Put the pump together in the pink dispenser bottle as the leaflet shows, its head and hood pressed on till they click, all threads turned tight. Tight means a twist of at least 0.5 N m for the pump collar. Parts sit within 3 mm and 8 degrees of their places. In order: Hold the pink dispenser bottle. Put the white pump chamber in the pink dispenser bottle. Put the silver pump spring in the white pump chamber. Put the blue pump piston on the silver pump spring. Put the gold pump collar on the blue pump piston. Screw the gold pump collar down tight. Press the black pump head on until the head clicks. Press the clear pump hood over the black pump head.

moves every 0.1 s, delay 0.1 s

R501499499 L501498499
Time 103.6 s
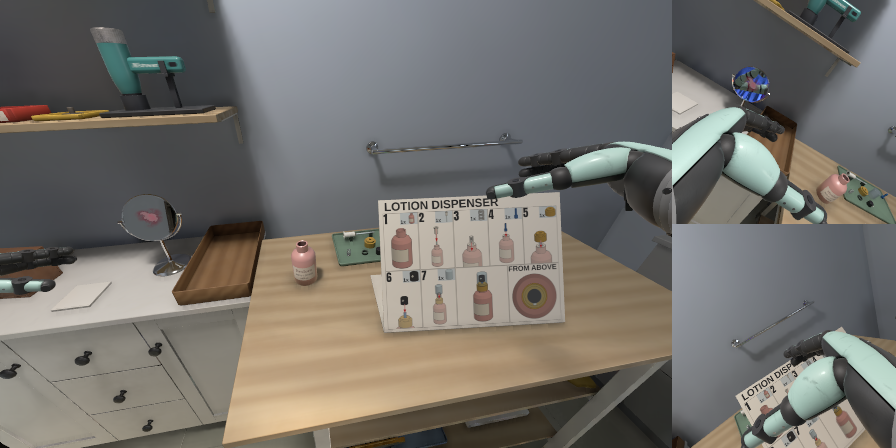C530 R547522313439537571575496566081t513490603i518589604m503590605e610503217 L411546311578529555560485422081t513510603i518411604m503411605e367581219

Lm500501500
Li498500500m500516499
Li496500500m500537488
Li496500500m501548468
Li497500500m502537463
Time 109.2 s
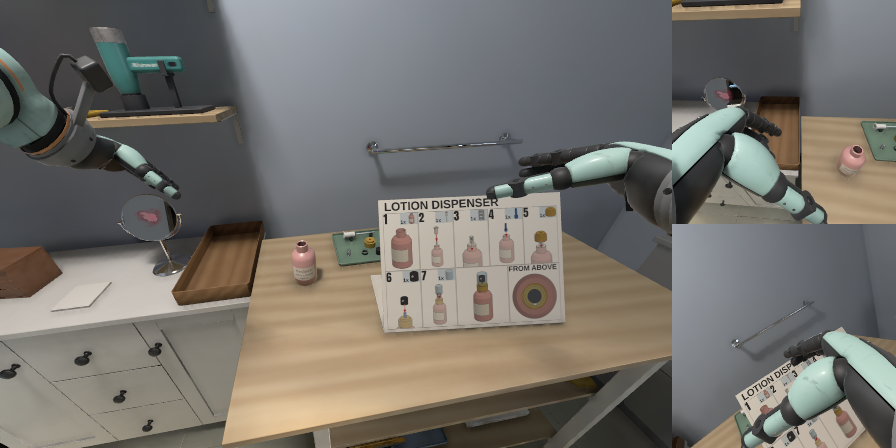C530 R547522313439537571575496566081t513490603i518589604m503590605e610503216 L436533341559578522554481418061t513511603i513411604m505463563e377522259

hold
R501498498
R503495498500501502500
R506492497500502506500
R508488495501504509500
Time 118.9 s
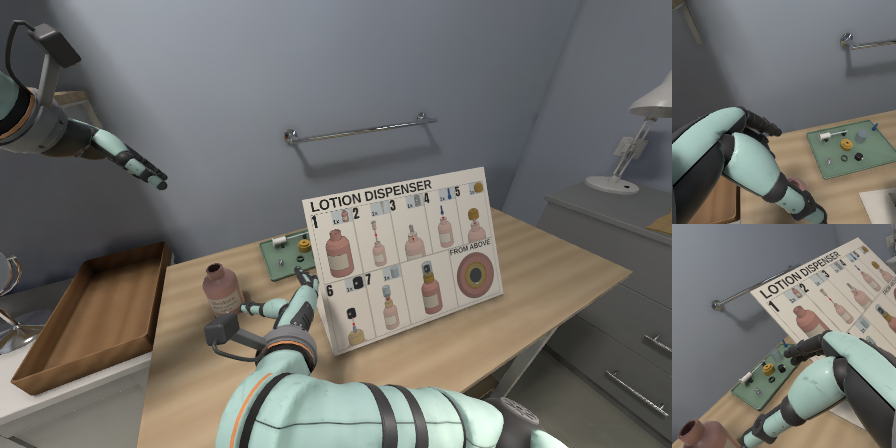C532 R474571319434533568572500570081t513489603i518589604m503590605e548595276 L435531336559578521555481418061t513511603i513411604m505463563e376527260

R483508510504494497500e503491506
R473515516505491496500e503486509
R468523521504488497500e503483511
R469529524501485499500e505481511
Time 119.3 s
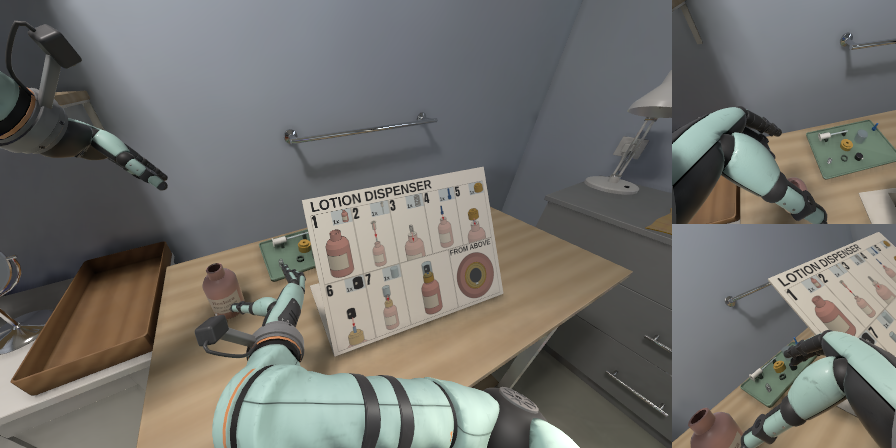C532 R464577325429532563565492576081t513489603i518589604m503590605e548589279 L435531336559578521555481418061t513511603i513411604m505463563e376527260

R475531524497485501500e505480510
R484527522495488503500e505482509
R492520516494492504500e504487507
R498510508496495502500e503493504
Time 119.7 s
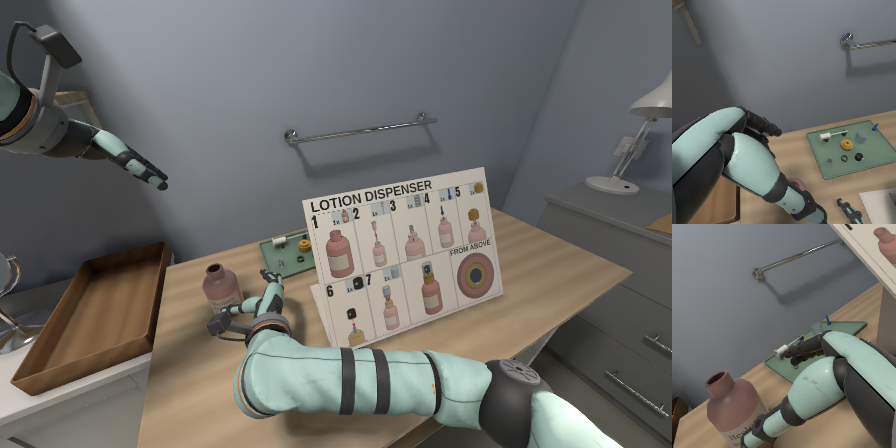C532 R453590335418532548550497587081t513489603i518589604m503590605e550582283 L435531336559578521555481418061t513511603i513411604m505463563e376527259

R501502502e502497501
R501499500
hold
hold
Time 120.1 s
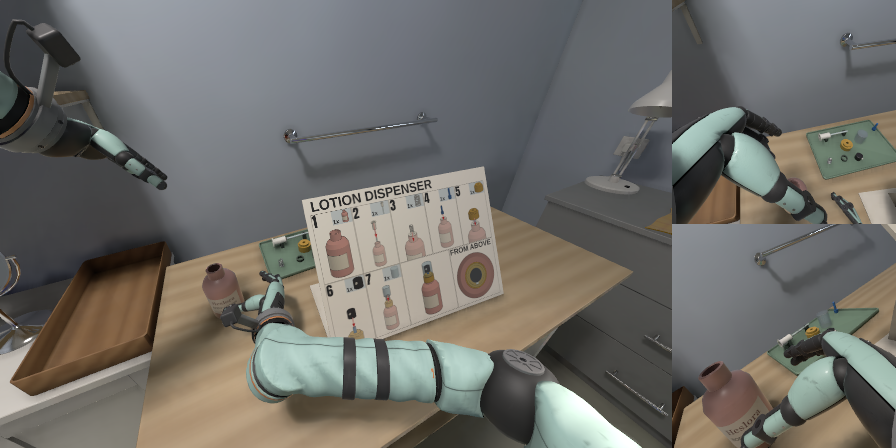C532 R453592336417533545547499588081t513489603i518589604m503590605e550581283 L435531336559578521555481418061t513511603i513411604m505463563e376527259

R493504502
R486509506
R481511509
R479511510
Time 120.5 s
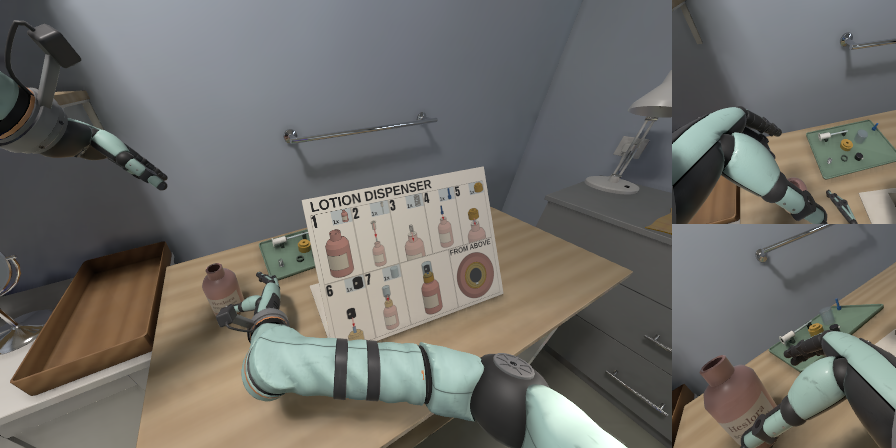C532 R449595339417533545547499588081t513489603i518589604m503590605e544583282 L435531336559578521555481418061t513511603i513411604m505463563e376527259

R478510510e472495495
R479508509e472488497
R482506508e474488496
R486504506e478489495
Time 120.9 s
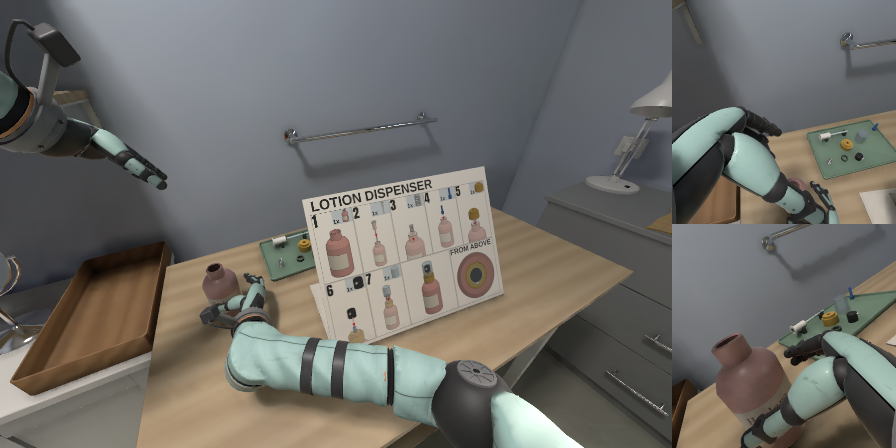C532 R439599343417533544547499588081t513489603i518589604m503590605e532579280 L435531336559578521555481418061t513511603i513411604m505463563e376527259

R493501503e486493497
hold
hold
Rt500502501i500498501m500497500
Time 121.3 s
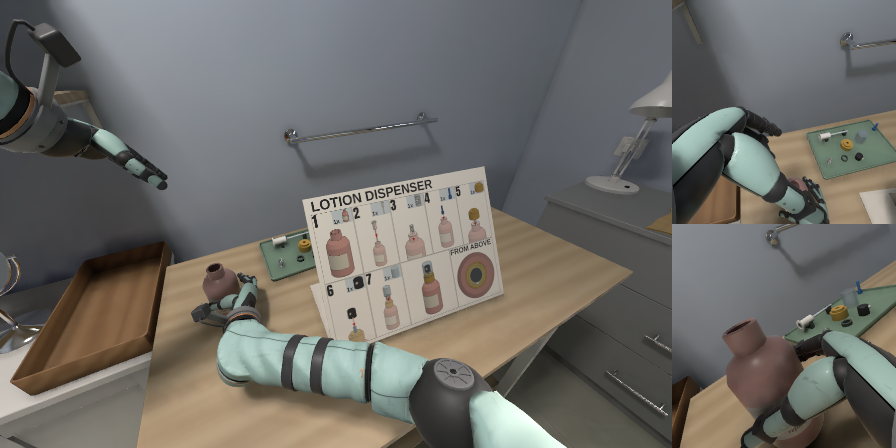C532 R436601345417533545547499588081t513489603i518589604m503590605e529577279 L435531336559578521555481418061t513511603i513411604m505463563e376527259

Rt500505501i500495501m500495500
Rm500495500
Rt500505500i500494500m500495500
Rt500506500i500495500m500495500
